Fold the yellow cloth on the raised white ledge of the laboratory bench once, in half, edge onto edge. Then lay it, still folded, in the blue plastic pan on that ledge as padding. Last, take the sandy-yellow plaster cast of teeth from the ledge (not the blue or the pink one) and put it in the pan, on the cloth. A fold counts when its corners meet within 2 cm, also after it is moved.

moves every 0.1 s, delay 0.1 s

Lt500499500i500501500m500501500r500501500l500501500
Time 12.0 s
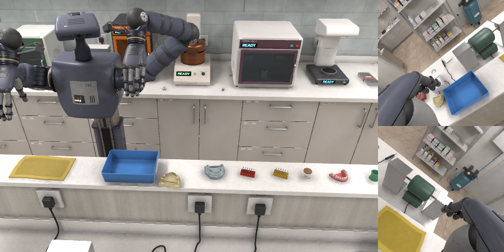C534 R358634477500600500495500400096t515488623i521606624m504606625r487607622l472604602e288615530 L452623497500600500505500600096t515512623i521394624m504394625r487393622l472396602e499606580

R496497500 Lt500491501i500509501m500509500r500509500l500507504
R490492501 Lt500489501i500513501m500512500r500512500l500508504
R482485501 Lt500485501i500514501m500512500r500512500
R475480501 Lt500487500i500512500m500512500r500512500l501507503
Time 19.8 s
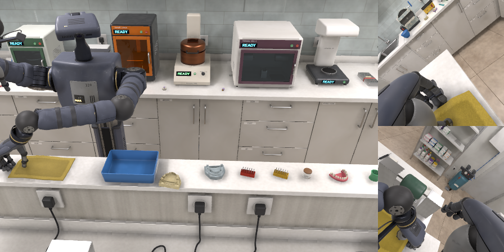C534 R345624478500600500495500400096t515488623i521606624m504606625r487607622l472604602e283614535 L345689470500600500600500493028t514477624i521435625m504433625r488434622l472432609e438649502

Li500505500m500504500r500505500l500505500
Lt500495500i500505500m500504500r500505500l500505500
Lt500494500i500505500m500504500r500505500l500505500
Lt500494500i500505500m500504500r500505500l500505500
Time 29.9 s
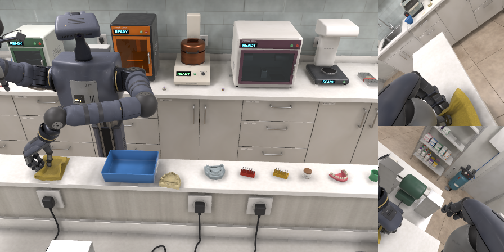C534 R345624478500600500495500400096t515488623i521606624m504606625r487607622l472604602e283614535 L369688470505600500600495504006t514471625i521449626m504451626r487450622l472448609e460647505

Lt501487497i500504498m501504498
Lt503472491i499511495m501508496
Lt505459482i498518491m501511494
L501501500t506457480i497520490m501512493
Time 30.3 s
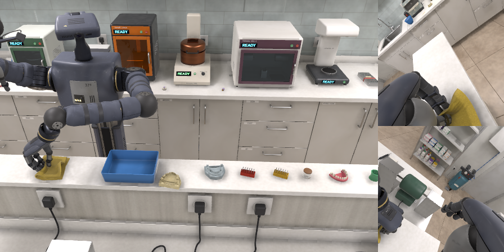C534 R345624478500600500495500400096t515488623i521606624m504606625r487607622l472604602e283614535 L369688470505600500600495504003t515468625i521449625m505451626r487453622l472451609e460648505

L503490500500498501500m501513493
L505477500500496501500t505460479i498522489m499514492
L507465500500494502500t505460479i497523489
L509458501500493502500
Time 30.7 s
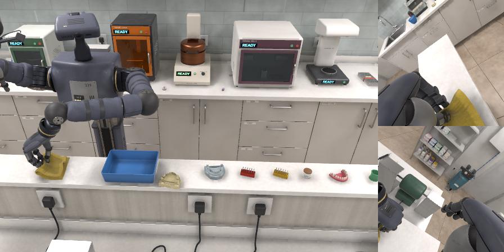C534 R345624478500600500495500400096t515488623i521606624m504606625r487607622l472604602e283614535 L371679470503600500599497510001t515465624i521448626m503450627r487453622l472451609e462644507

L511455502500491502500i498524488e509476509
L514458503500490502500i498524488e512476511
L521468504500487501500
L528480506500484499500t506460479
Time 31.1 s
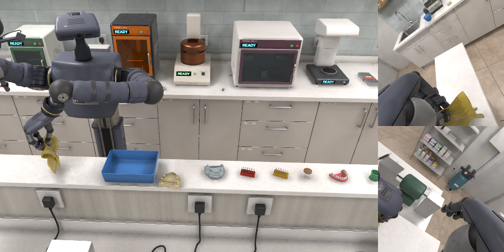C534 R345624478500600500495500400096t515488623i521606624m504606625r487607622l472604602e283614535 L376663471501600500597499523001t514465624i521449626m504450627r487453622l472451609e465636510

L534490508501483498500
L536497509501482498500
L535500509501482499500e530493522
L534500509501482498500
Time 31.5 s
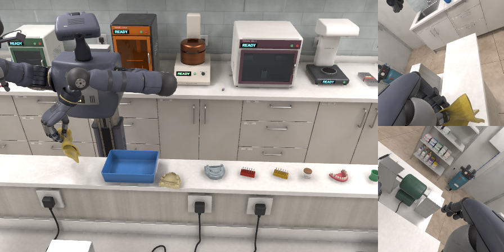C534 R345624478500600500495500400096t515488623i521606624m504606625r487607622l472604602e283614535 L391660474503600502588497548001t514465624i521449626m504449627r487453622l472451609e478632517

L535500509501482498500
L535500508501482498500
L535500508502482498500
L535500509502483498500
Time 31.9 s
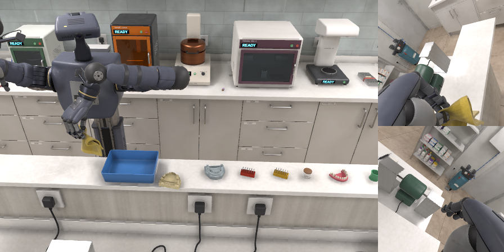C534 R345624478500600500495500400096t515488623i521606624m504606625r487607622l472604602e283614535 L408660478504600505569494572001t513465624i521449626m504449627r487453622l472451609e492631529

L535500509502483498500e520499522
L535500509502482499500
L535500508502482499500t508461480
L535500508502482498500
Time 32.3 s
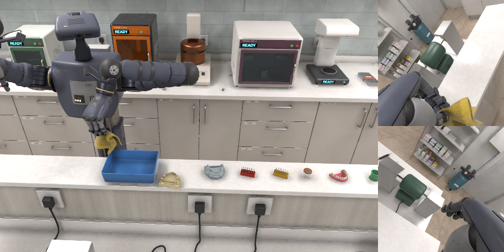C534 R345624478500600500495500400096t515488623i521606624m504606625r487607622l472604602e283614535 L422660482504600508550491586000t512464624i521449626m504449627r487453622l472451609e499631537

L535500508502482498500
L535500509502482499500
L535500509502482499500
L534500508502483499500e512505519
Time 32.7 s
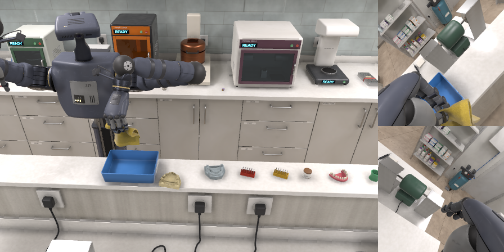C534 R345624478500600500495500400096t515488623i521606624m504606625r487607622l472604602e283614535 L439660486502599512521488597000t511464624i521450626m504448628r487453622l472451609e507635547

L528500506502486499500
L519500505501490499500
L509500503
L503500500500499500500
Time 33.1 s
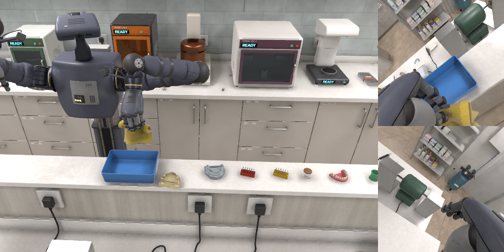C534 R345624478500600500495500400096t515488623i521606624m504606625r487607622l472604602e283614535 L448660488501599514505486599000t511464624i521450626m504448628r487453622l472451609e510637552

hold
hold
hold
hold
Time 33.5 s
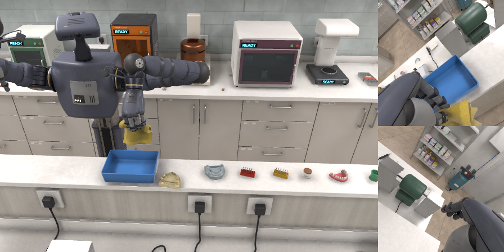C534 R345624478500600500495500400096t515488623i521606624m504606625r487607622l472604602e283614535 L449660488501599514505486599000t511464624i521450626m504448628r487453622l472451609e510637552

hold
hold
hold
hold
